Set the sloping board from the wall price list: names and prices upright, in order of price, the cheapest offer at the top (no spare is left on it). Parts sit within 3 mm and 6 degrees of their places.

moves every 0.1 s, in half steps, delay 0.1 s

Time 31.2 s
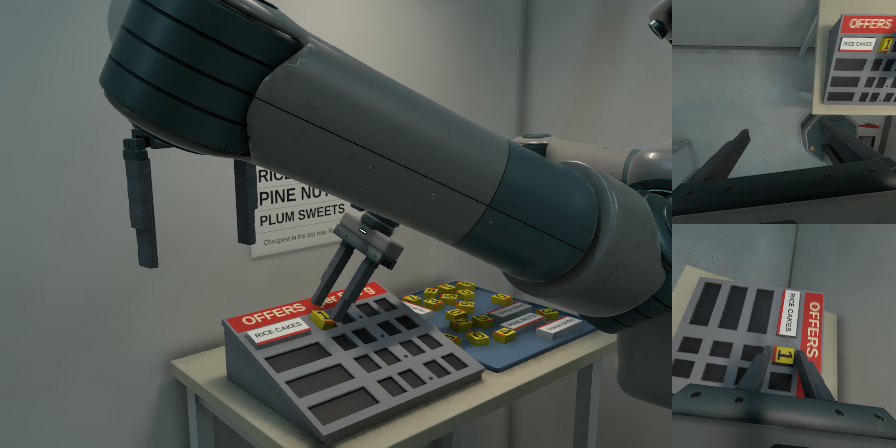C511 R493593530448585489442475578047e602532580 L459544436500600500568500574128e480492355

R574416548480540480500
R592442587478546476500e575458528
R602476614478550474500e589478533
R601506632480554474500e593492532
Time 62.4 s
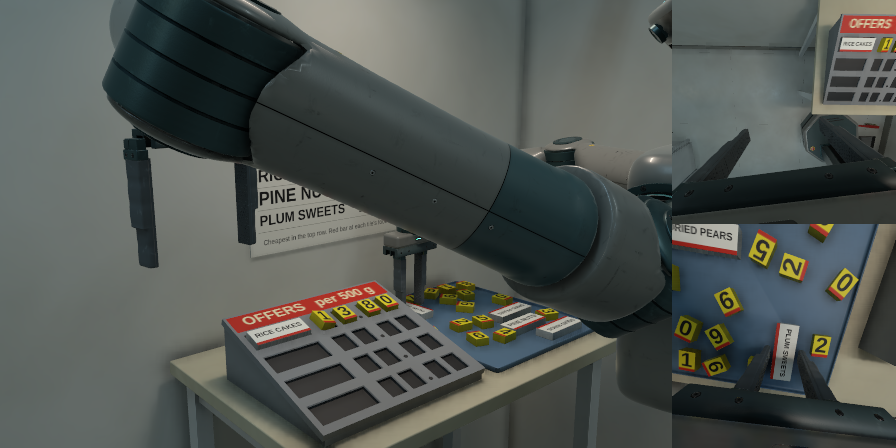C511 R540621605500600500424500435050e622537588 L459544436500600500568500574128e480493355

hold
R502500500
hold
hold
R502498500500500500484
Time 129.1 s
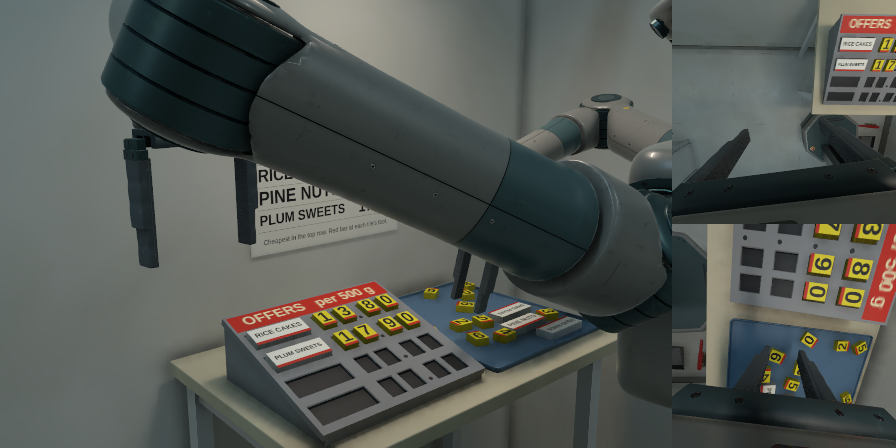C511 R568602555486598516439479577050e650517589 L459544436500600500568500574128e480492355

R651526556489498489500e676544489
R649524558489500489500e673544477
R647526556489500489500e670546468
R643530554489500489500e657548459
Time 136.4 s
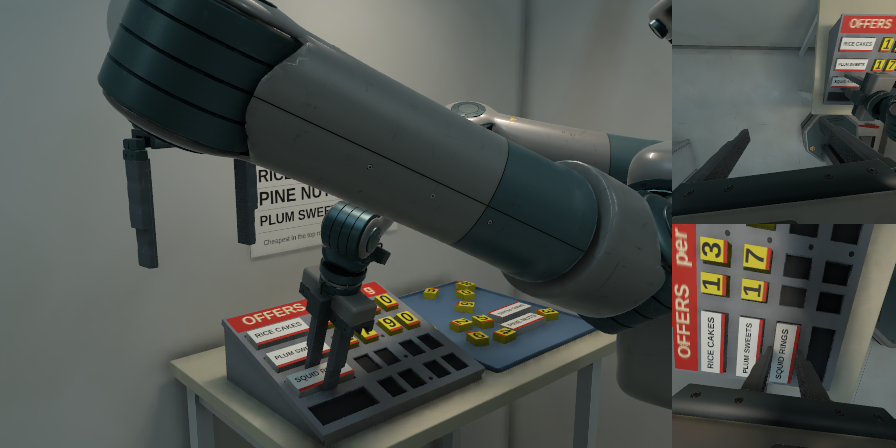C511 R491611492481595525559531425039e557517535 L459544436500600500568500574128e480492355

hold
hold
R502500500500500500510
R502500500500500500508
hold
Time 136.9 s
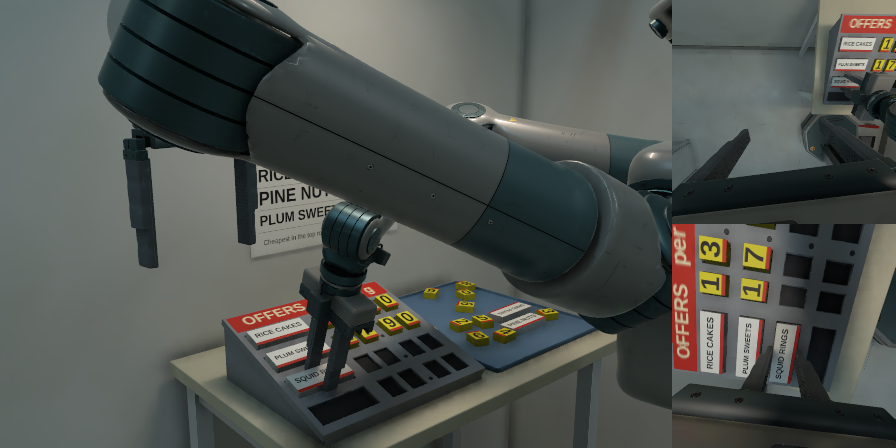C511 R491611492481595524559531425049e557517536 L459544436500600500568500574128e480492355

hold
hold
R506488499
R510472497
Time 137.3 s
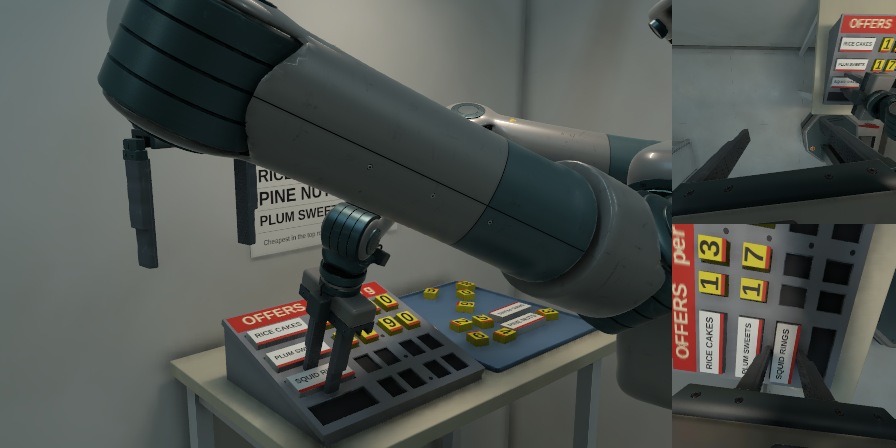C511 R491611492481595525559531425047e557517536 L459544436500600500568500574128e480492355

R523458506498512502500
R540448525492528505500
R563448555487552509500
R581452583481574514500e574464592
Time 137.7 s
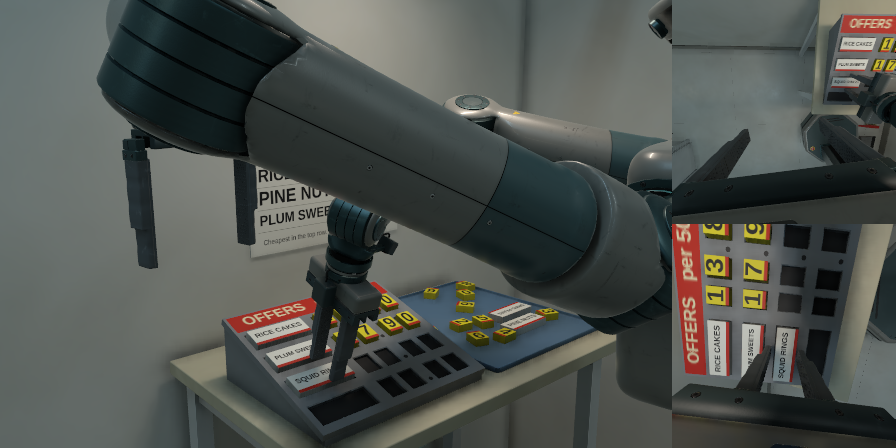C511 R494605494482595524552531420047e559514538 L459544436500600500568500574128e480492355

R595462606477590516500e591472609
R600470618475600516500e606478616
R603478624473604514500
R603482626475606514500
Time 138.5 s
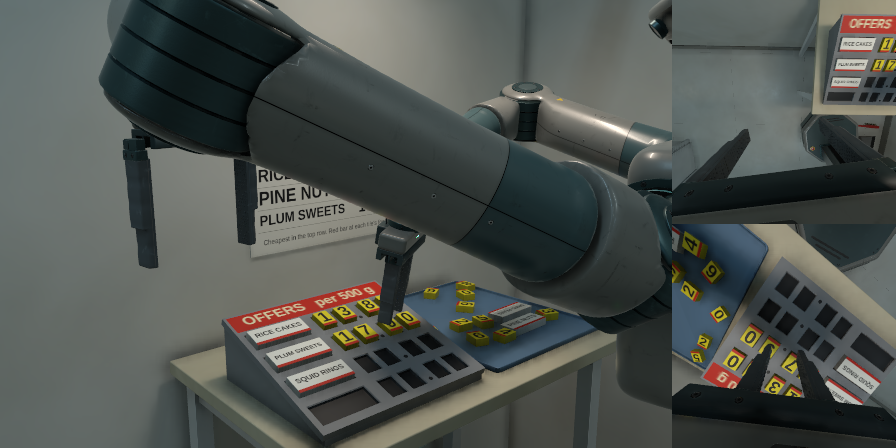C511 R526597532487598516446506416047e598509574 L459544436500600500568500574128e480492355

R603484628481608508500e640504565
R603484626480608506500e643510558
R603486626482608505500e641512548
R603490626482608504500e638512539
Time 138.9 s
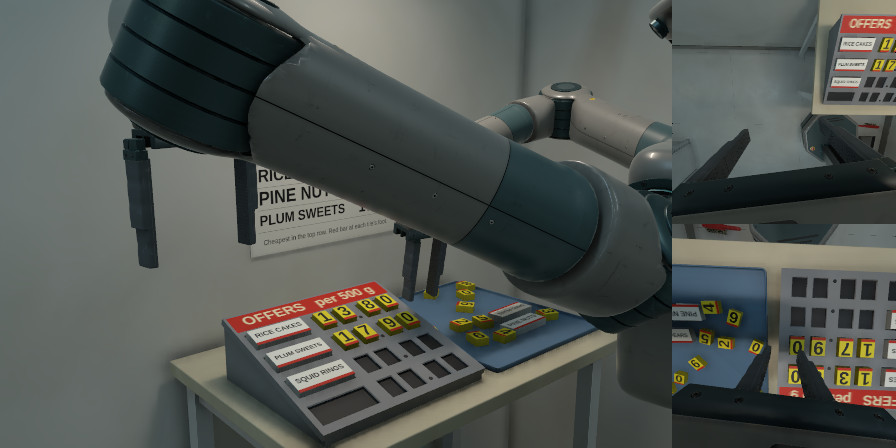C511 R542594552491599511408496460047e621509584 L459544436500600500568500574128e480492355

R603502626484608503500
R601518624486608501500
R590546611486608501500
R576576590488608499500e570548516
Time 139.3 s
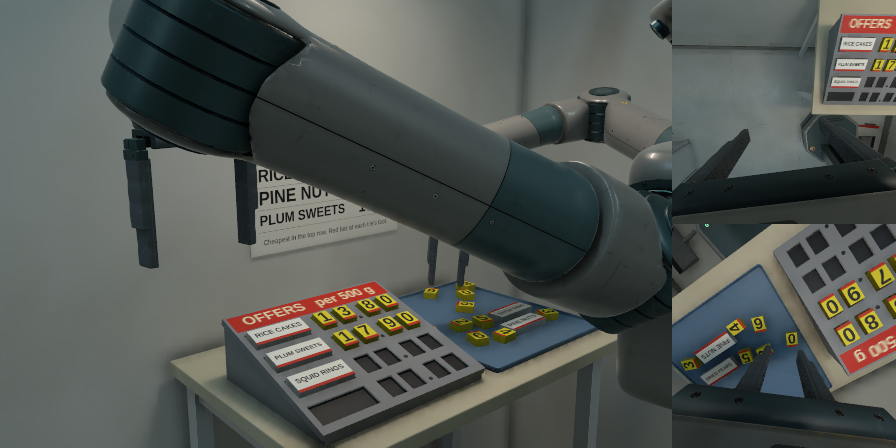C511 R555595569494600507401494511047e637512587 L459544436500600500568500574128e480492355

R553594560488608499500e537552513
R533596533490606497500e509546509
R517584515492598497500e493540507
R508564503494584497500e482530504
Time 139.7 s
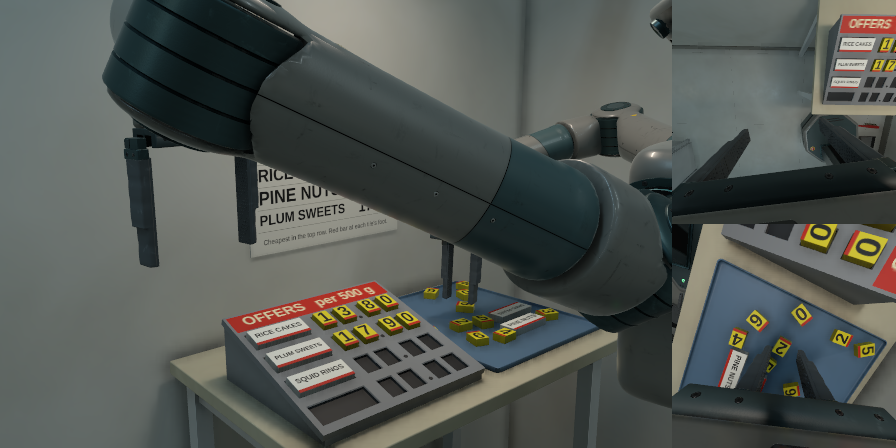C511 R563611579499600501427498569047e646521590 L459544436500600500568500574128e480492355

R504540500496560498500
R502522498498536498500
R502508498
hold
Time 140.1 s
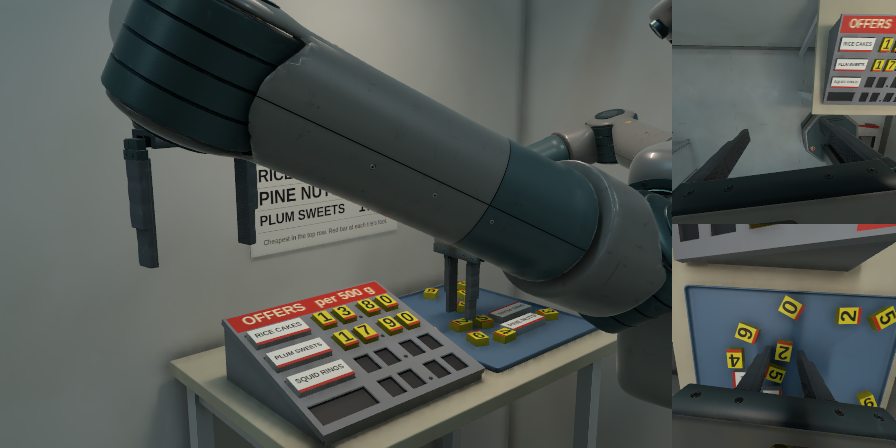C511 R564616579500600500447500585047e644523590 L459544436500600500568500574128e480492355

hold
hold
R502498500500500500493
hold
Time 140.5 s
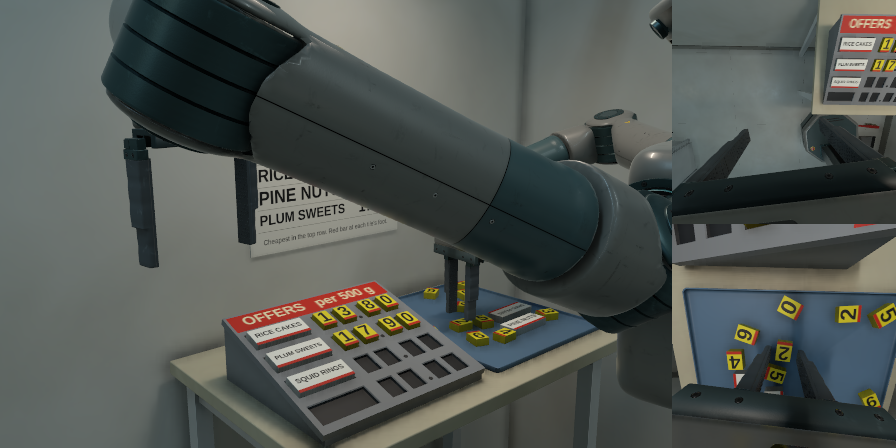C511 R564616579500600500448500586040e644523590 L459544436500600500568500574128e480492355

hold
R502506500500498500500
R502518500
R504528498500496502500
R504530498
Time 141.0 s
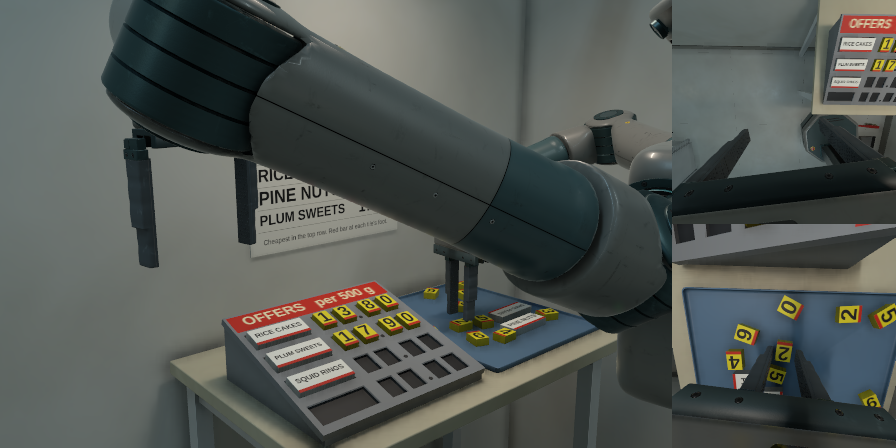C511 R564618579501600500448501585040e644524590 L459544436500600500568500574128e480492355

R504524498
hold
hold
hold
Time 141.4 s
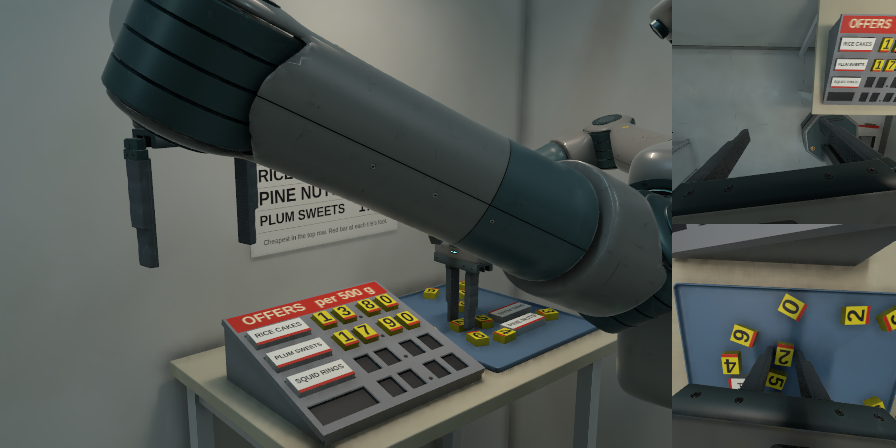C511 R564621578500600500447500585040e644526590 L459544436500600500568500574128e480492355

hold
R502498500500500500483
hold
hold
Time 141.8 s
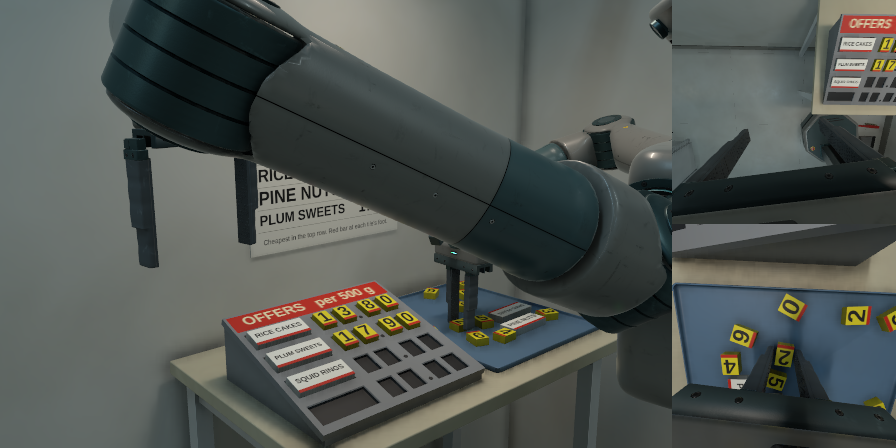C511 R564622578500600500447500585029e644526590 L459544436500600500568500574128e480492355

hold
R500496500
R500480500
R500460498502498500500
R500434496502486502500
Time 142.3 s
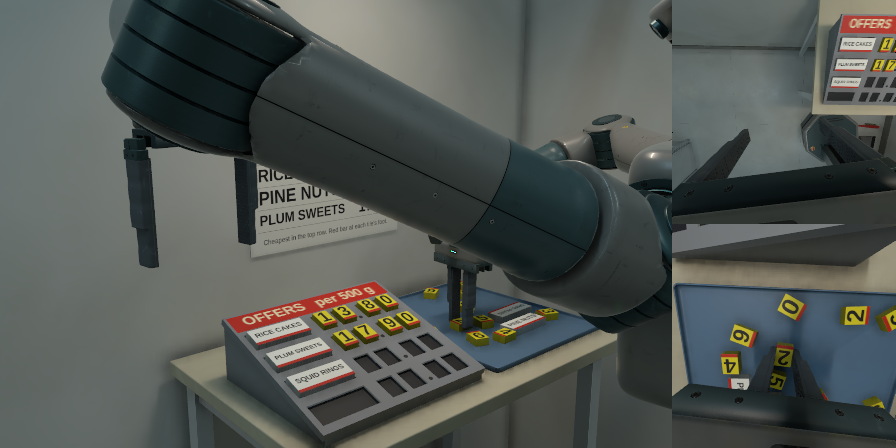C511 R564620579500600500447500585029e644526590 L459544436500600500568500574128e480492355

R495412488504472502500e503454494
R479396466508454503500
R461392437510440505500
R440406407512430505500
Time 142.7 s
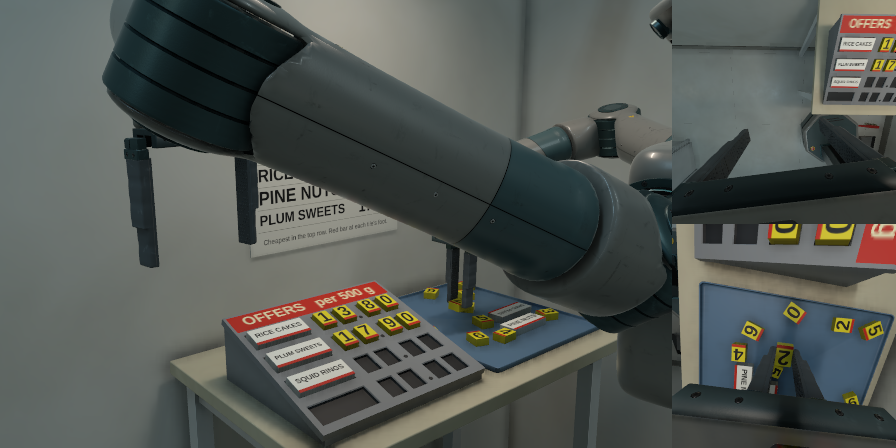C511 R561605575497600503431496572029e644517589 L459544436500600500568500574128e480492355

R426430384514426503500e404450478
R417456367516424503500e377456470
R412476359516424503500e362462461
R410486355516424501500
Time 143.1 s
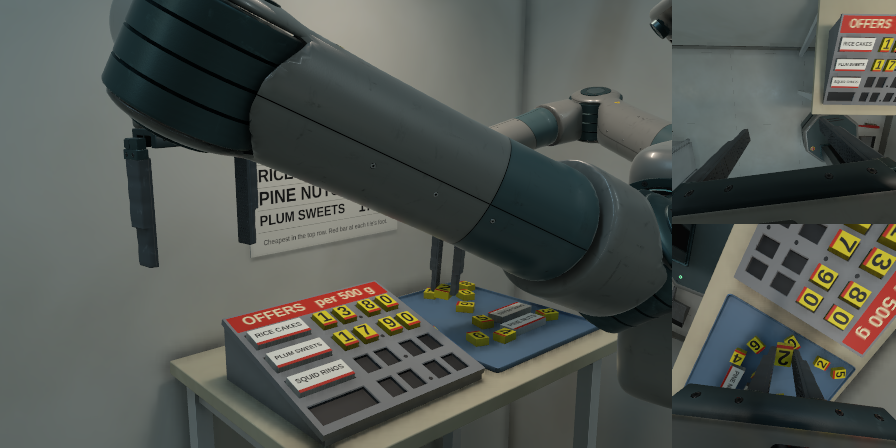C511 R548596556493599510408490538029e627510585 L459544436500600500568500574128e480492355

R409492353516424501500
R409494353518424498500
R409496353518424498500e347478421
R409498353520426498500
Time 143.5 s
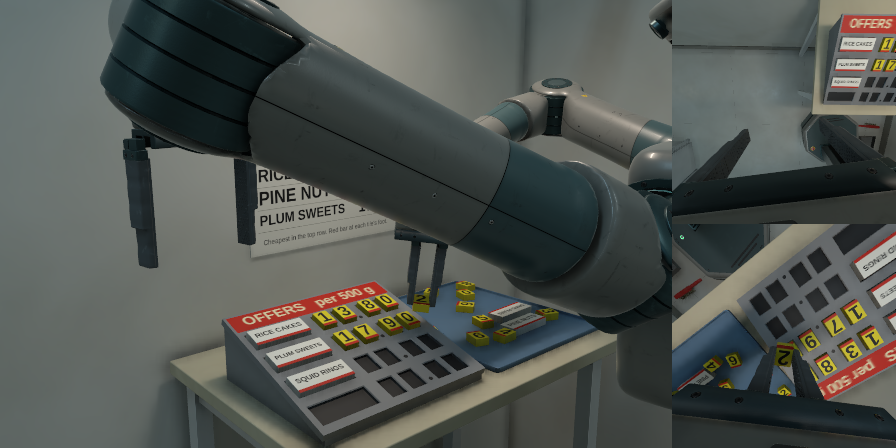C511 R535595536490598515401489503029e609507579 L459544436500600500568500574128e480492355

R410502357520426496500
R413514367522426496500
R418528386522428494500
R433546419520438494500
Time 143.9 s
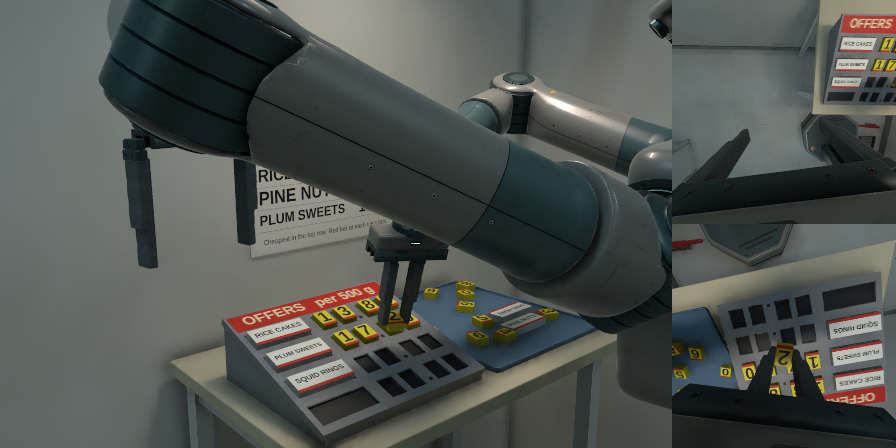C511 R519597512485596522409495458029e581505560 L459544436500600500568500574128e480492355

R450556454516450497500
R468554481510468497500
R484544497
R492526503
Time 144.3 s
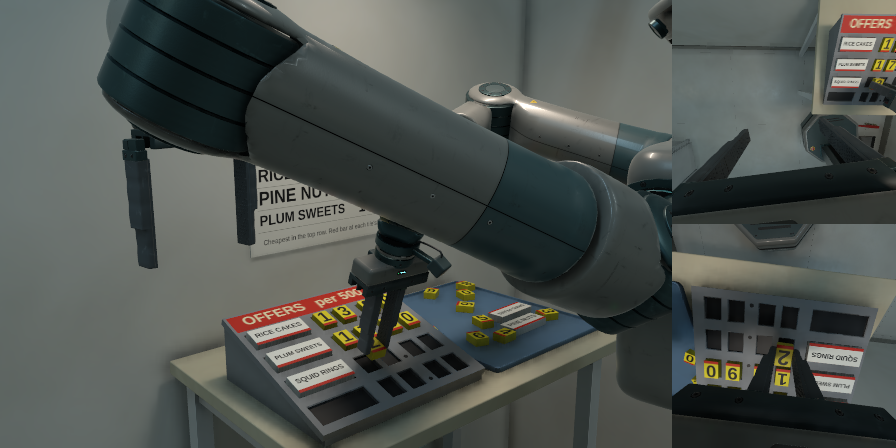C511 R512606507482595525421501439029e572510553 L459544436500600500568500574128e480492355

hold
hold
hold
hold
hold
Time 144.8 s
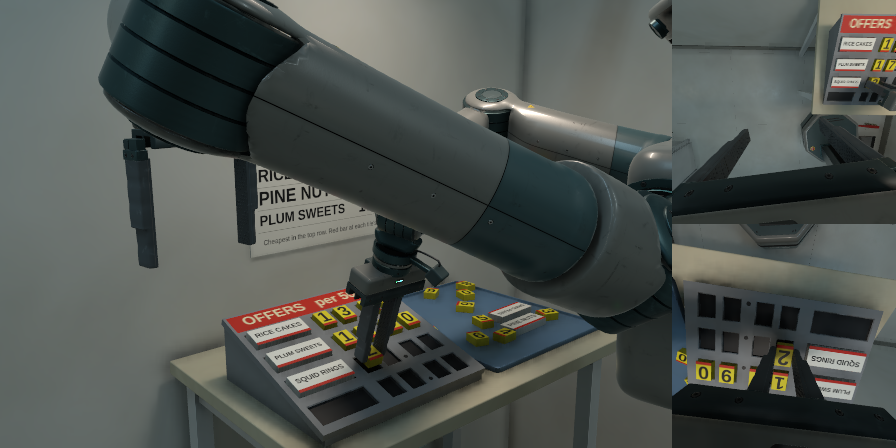C511 R512607507482595525421501439029e572511553 L459544436500600500568500574128e480492355

hold
R504500500
R504502500
R502506500e498502498
R502510500e498504500
R500512502e498506500
R500512502
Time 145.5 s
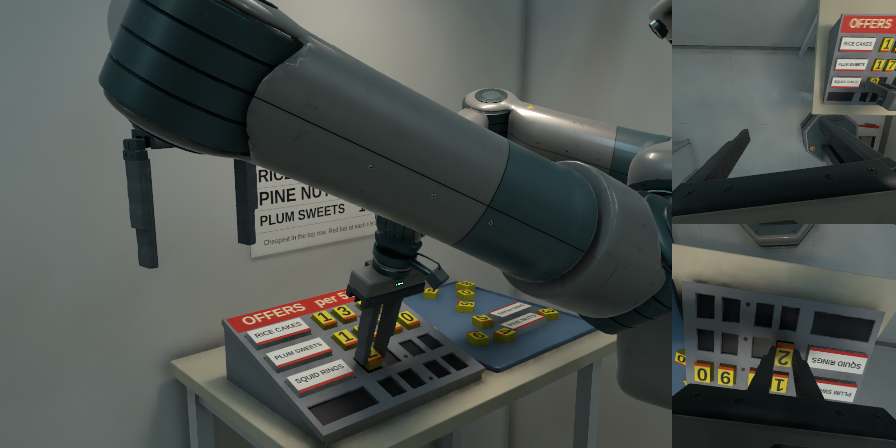C511 R512609507482595525421501439029e571512553 L459544436500600500568500574128e480492355

R498512502
R500510502
hold
R502502502
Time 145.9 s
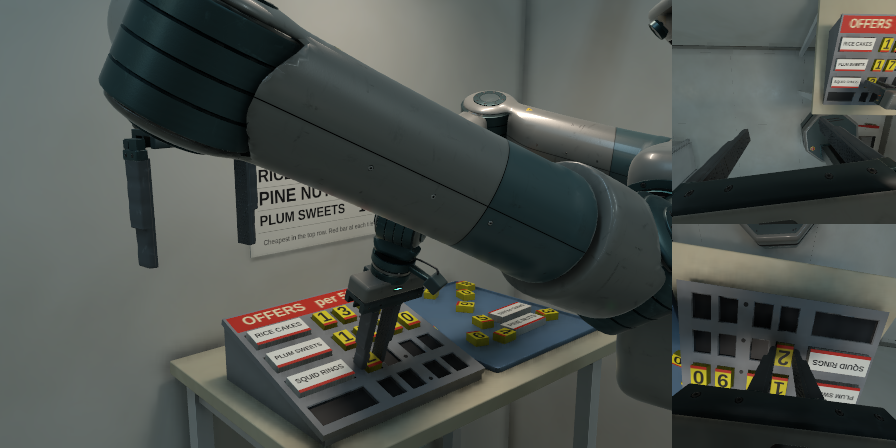C511 R511611507482595525421501439029e571513553 L459544436500600500568500574128e480492355

hold
hold
R502500502500500500510
R502500502500500502507
hold
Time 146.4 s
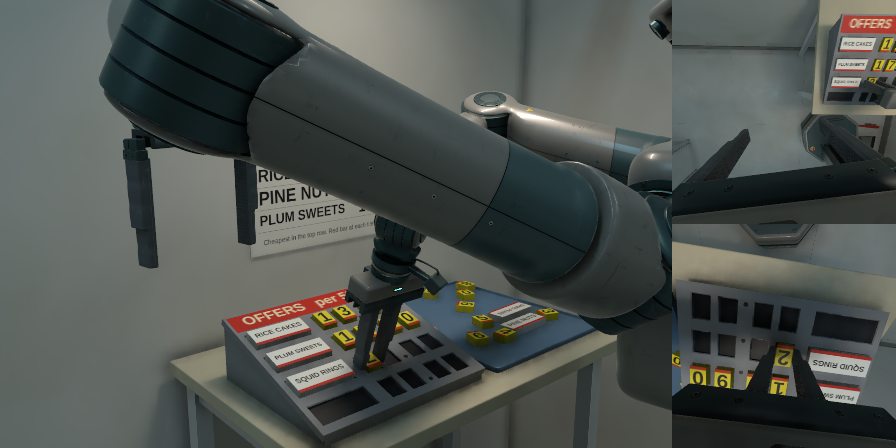C511 R511611508482595525421501439038e571513553 L459544436500600500568500574128e480492355

hold
R504494498
R506480496
R513464493498502500500
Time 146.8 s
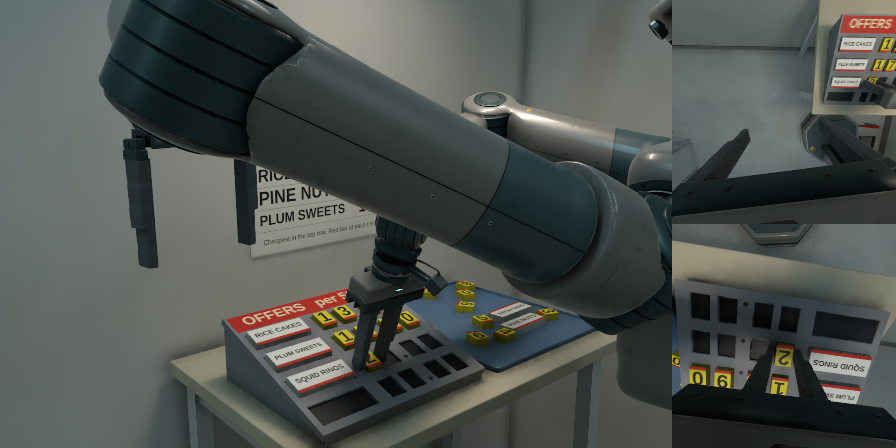C511 R511611508481595525421500438036e571513553 L459544436500600500568500574128e480492355

R530448501496510500500
R553440516492522503500
R580448541486536503500
R602464564482548505500
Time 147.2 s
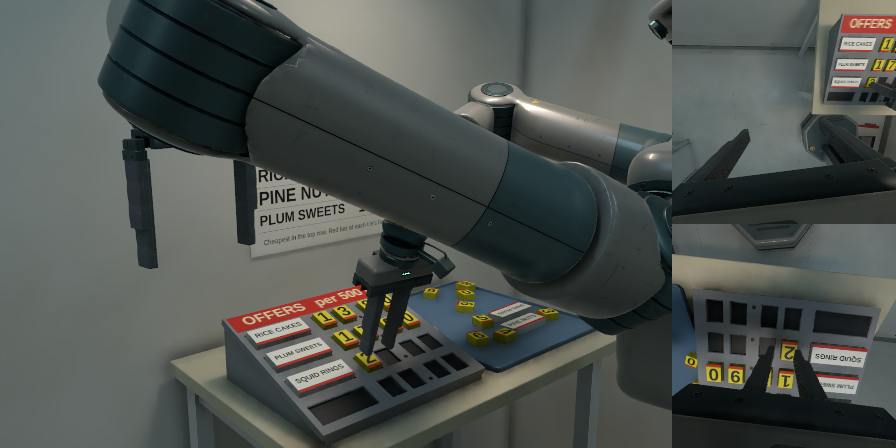C511 R517603509482596523416497446036e577508558 L459544436500600500568500574128e480492355

R613482583480554504500e612492589
R618496590480558504500
R616506593482560502500
R616510595482562502500
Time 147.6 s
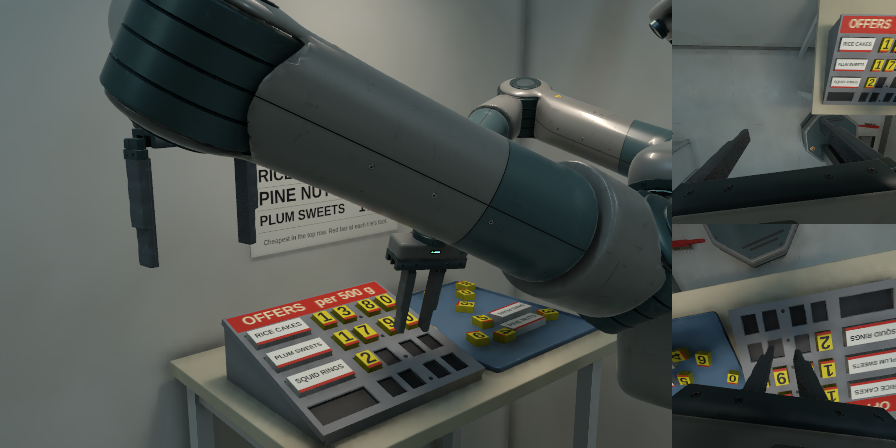C511 R533601521485597519405491470036e591506568 L459544436500600500568500574128e480492355

R616512595482562502500e643524576
R617514597482562500500e652522569
R618514594484560499500
R616514595484560499500
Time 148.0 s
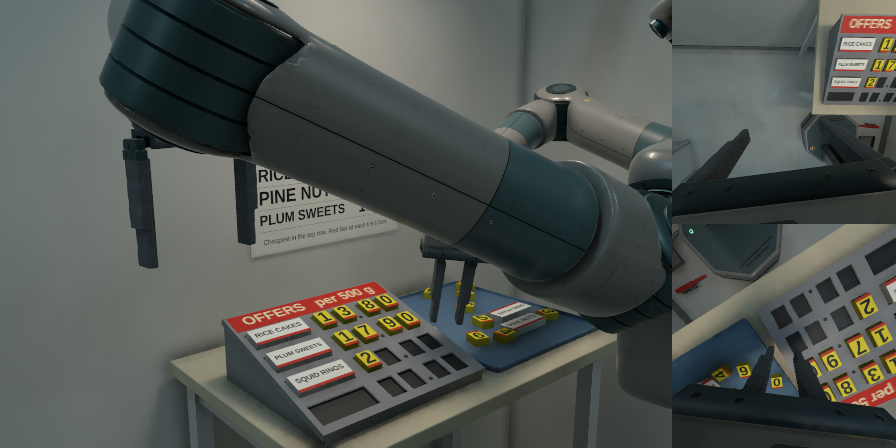C511 R550603536489599513401489504036e613510581 L459544436500600500568500574128e480492355

R616514595486560497500
R616518595486562497500e659532529
R614524593488562495500
R606532587488562495500
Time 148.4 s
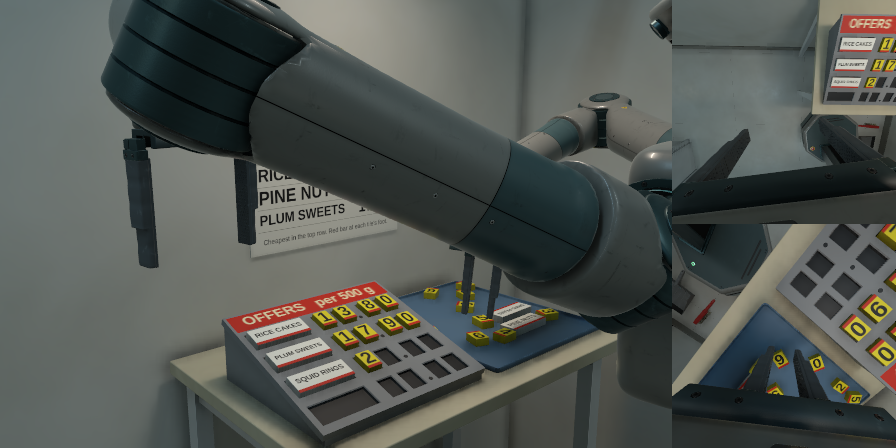C511 R570606552494600507409492540036e645516589 L459544436500600500568500574128e480492355

R588542573488562495500
R569550554490560495500
R545548532492554495500
R523540516494542495500
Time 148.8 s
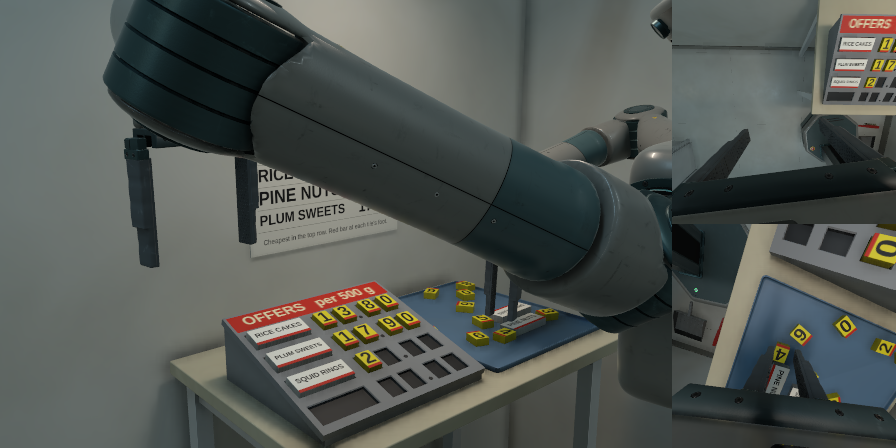C511 R582613562498600502426497568036e660522590 L459544436500600500568500574128e480492355

R510526505496528496500
hold
hold
hold
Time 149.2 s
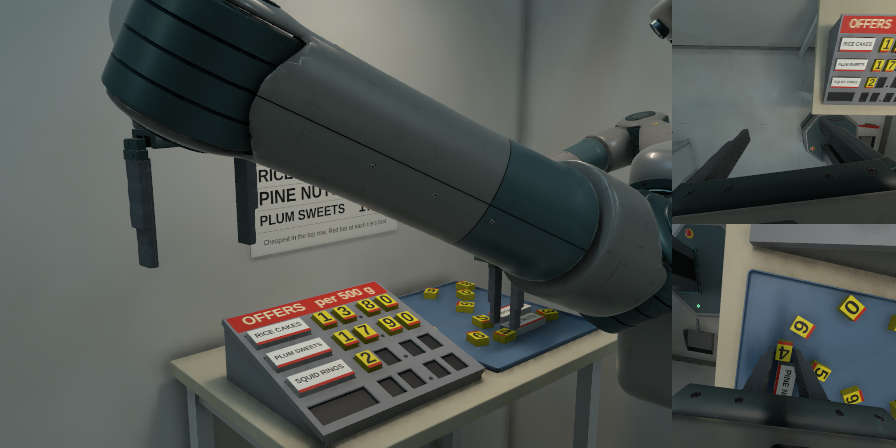C511 R583616563500600500435500576036e660524590 L459544436500600500568500574128e480492355

hold
R502498498500500500504
hold
R500502498
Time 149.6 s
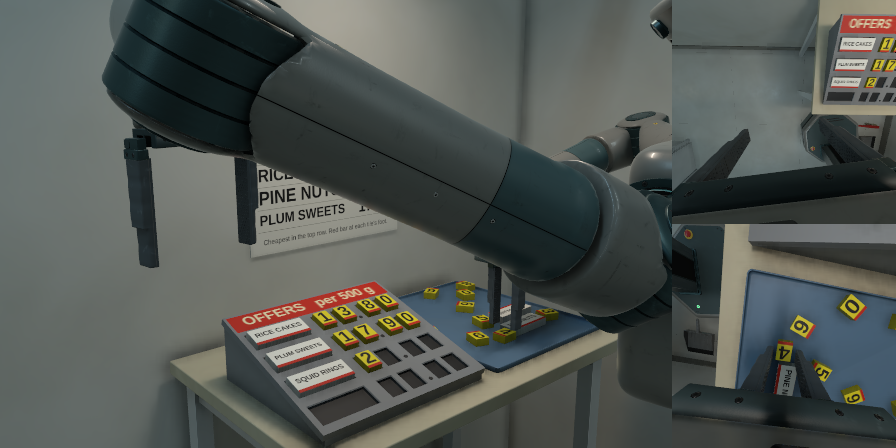C511 R583616563500600500435500576040e660524590 L459544436500600500568500574128e480492355

R500512500500498500500
R502522500e488504501
R502528500
R502528500
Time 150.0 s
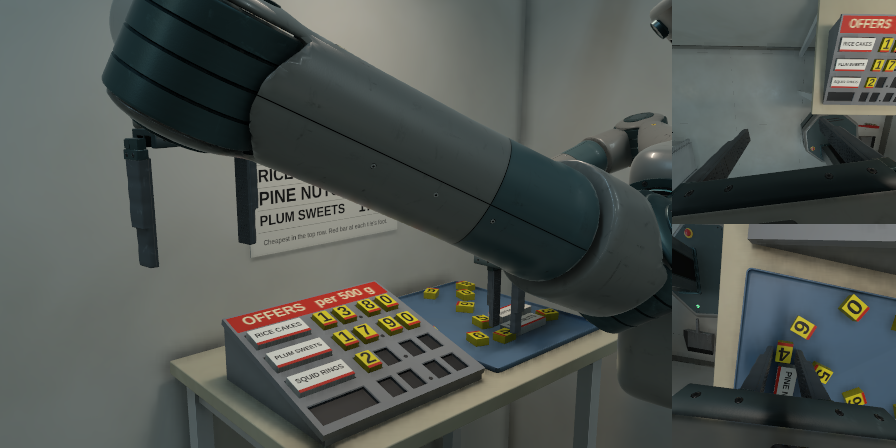C511 R583618563500600500435500576040e660525590 L459544436500600500568500574128e480492355

hold
hold
hold
hold
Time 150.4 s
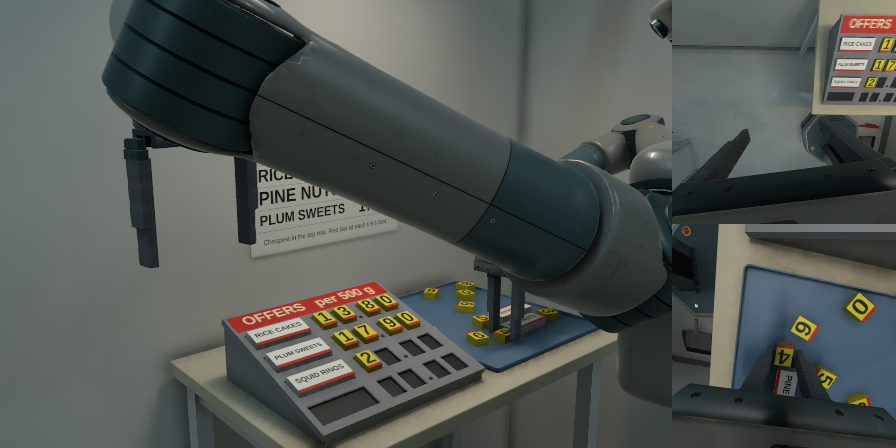C511 R583622563500600500435500576040e659526590 L459544436500600500568500574128e480492355

R502500500502500500484
hold
hold
hold
hold
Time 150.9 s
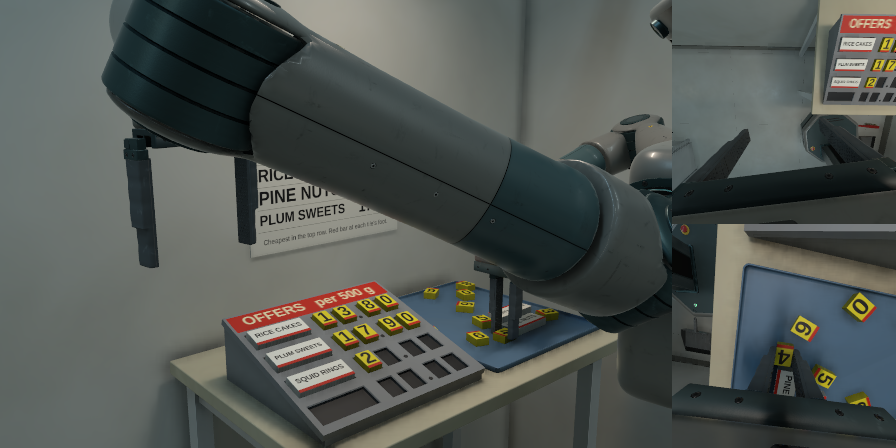C511 R583622563500600500435500576029e659526590 L459544436500600500568500574128e480492355

R502488498500500500494
R502472498
R496448494500490502500
R487426489502478504500
R465414471506460503500
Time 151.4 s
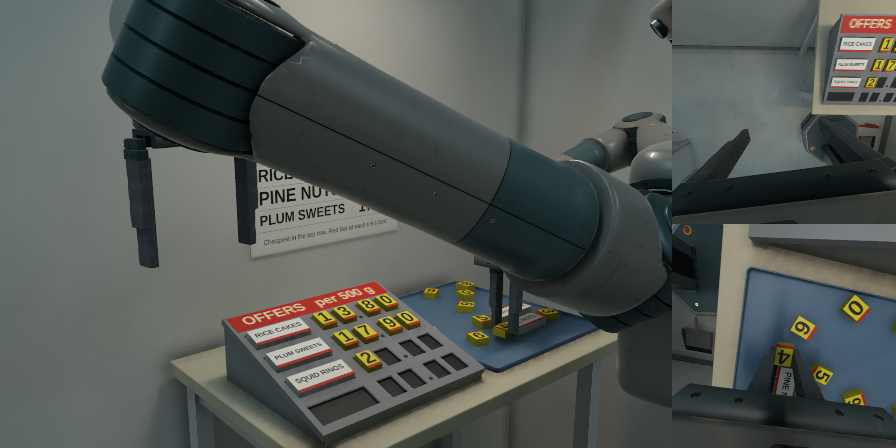C511 R582616562499600501432499573029e660523590 L459544436500600500568500574128e480492355

R440414449510444505500e429442494
R415426425514432505500e387440491
R398446408516424505500e358444486
R387464399516422505500e340456477
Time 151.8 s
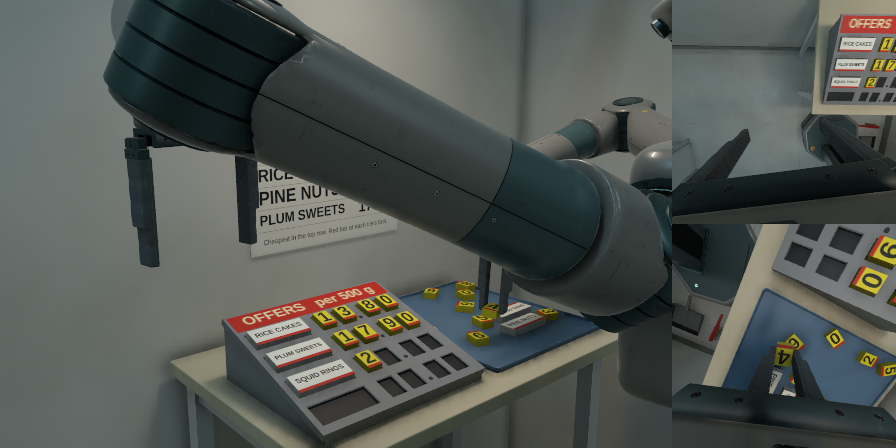C511 R571604553496600507412493547029e646515589 L459544436500600500568500574128e480492355

R383478395516422503500e331464468
R383484395518422502500e328470456
R383488393518422502500e329474444
R383490393520422500500
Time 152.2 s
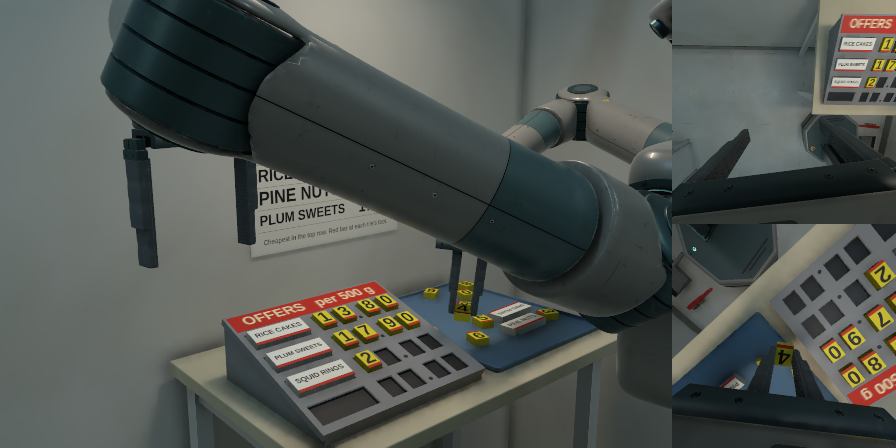C511 R553601537491599514401490505029e619509583 L459544436500600500568500574128e480492355

R381492394522422500500
R383496397522422498500
R385502403524422496500e356492408
R397514418522430496500e376500414
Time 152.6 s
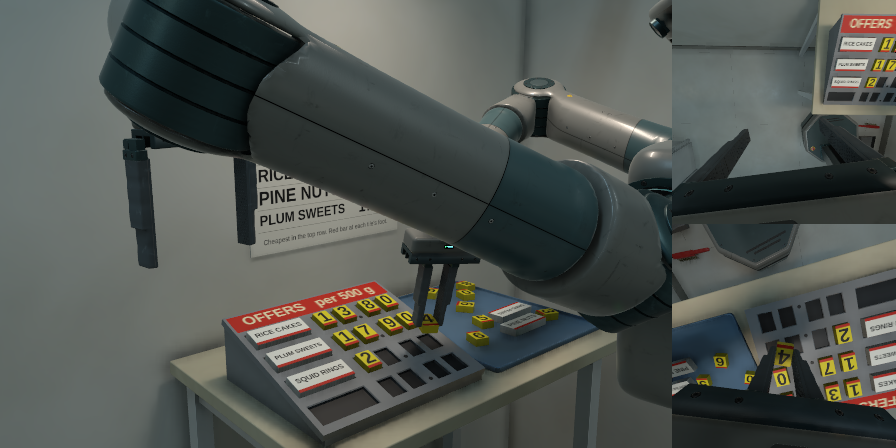C511 R536600523486597519405493468029e599507574 L459544436500600500568500574128e480492355

R415528439520440496500
R439536463514458499500
R465538485508476499500
R484530497
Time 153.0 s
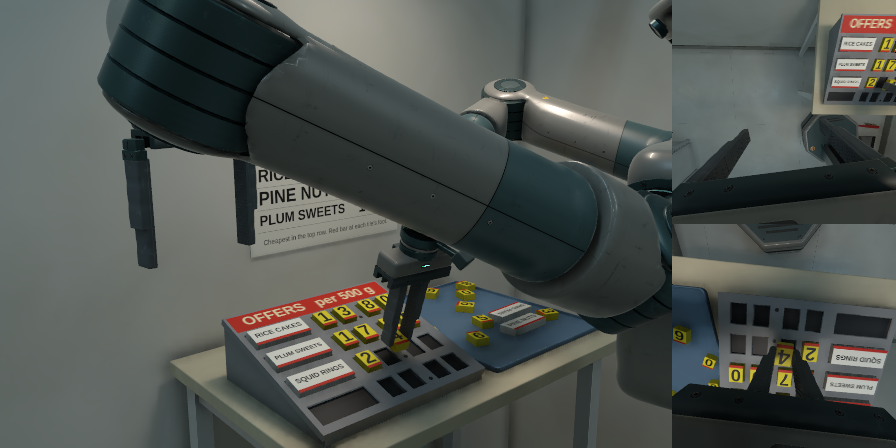C511 R522605514482595524420500440029e580508561 L459544436500600500568500574128e480492355

hold
hold
hold
hold
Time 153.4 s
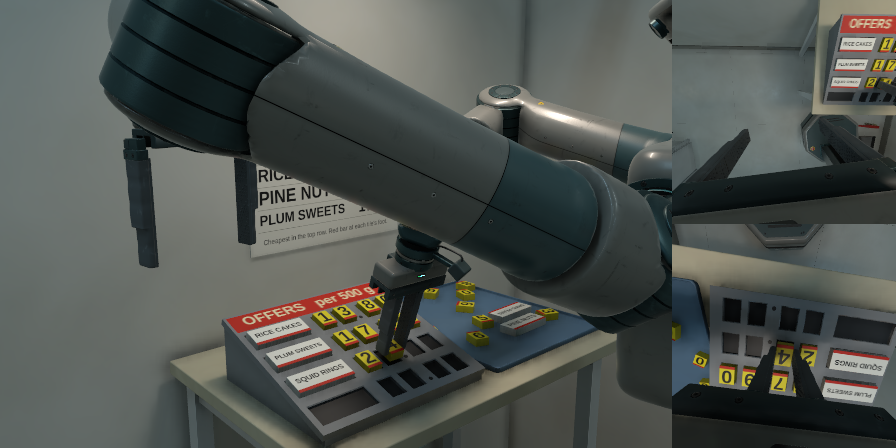C511 R521608514481595524421500438029e580510561 L459544436500600500568500574128e480492355

hold
R502498500
R502500500
R500502502
R500506502
R498510504
R498512504
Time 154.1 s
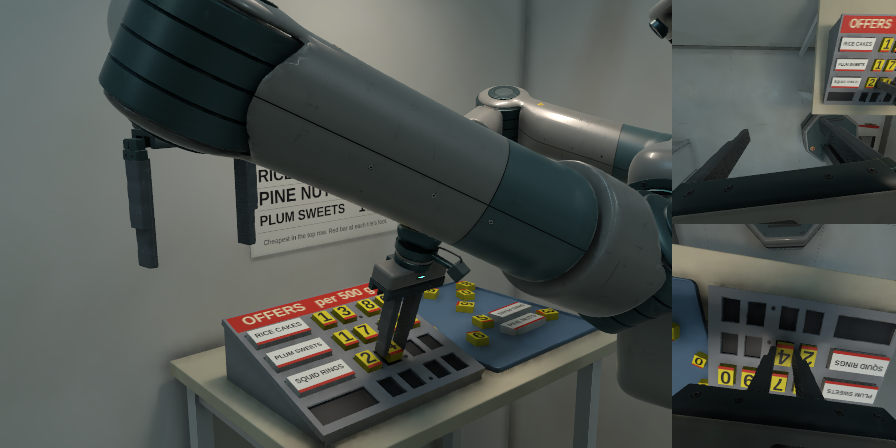C511 R520609514481595524421500438029e579511561 L459544436500600500568500574128e480492355

R498512504
R500512504
hold
hold
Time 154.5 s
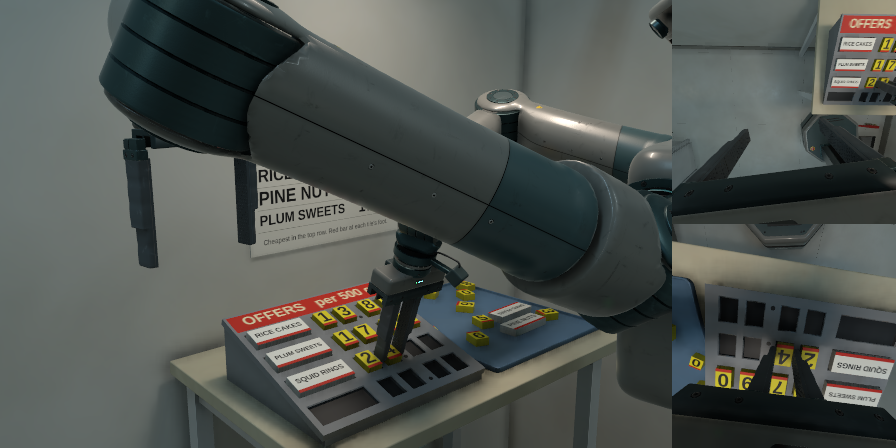C511 R520610515481595524421500438029e579512561 L459544436500600500568500574128e480492355

hold
R502500500500500500510
R502500500500498500507
hold
